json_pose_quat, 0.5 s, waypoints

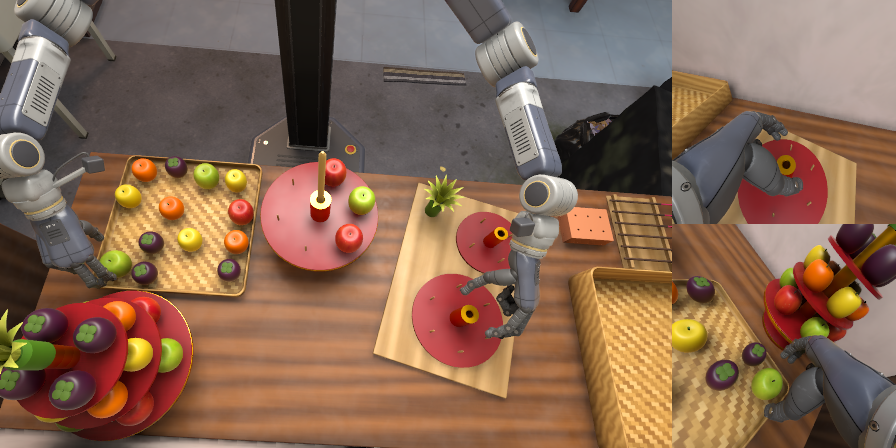R 636 -336 82, 0 0 -100, 90 43 0, 75, tips 15 1 124, 24 92 125, 7 91 125, -10 40 66, -22 39 59. L 695 397 122, 33 -55 -77, -86 -51 0, 70, tips 15 -4 125, 24 -89 126, 7 -89 125, -10 -41 66, -22 -39 60. Base. Camera 820 94 809, -37 3 -93, -6 100 6
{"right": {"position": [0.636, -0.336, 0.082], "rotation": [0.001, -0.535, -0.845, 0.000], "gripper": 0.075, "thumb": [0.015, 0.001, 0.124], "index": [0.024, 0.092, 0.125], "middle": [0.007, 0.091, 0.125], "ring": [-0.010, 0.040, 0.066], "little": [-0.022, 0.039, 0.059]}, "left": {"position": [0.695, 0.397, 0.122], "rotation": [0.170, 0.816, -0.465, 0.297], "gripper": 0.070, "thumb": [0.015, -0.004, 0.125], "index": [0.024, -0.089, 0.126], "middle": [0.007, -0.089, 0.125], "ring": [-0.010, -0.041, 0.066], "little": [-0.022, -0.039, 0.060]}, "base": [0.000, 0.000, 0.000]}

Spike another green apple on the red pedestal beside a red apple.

{"right": {"position": [0.637, -0.335, 0.042], "gripper": 0.032, "thumb": [0.015, 0.022, 0.124], "index": [0.024, 0.073, 0.125], "middle": [0.007, 0.073, 0.125], "ring": [-0.010, 0.040, 0.065], "little": [-0.021, 0.039, 0.058]}, "left": {"gripper": 0.069, "index": [0.023, -0.089, 0.126], "ring": [-0.010, -0.040, 0.066], "little": [-0.021, -0.039, 0.060]}}
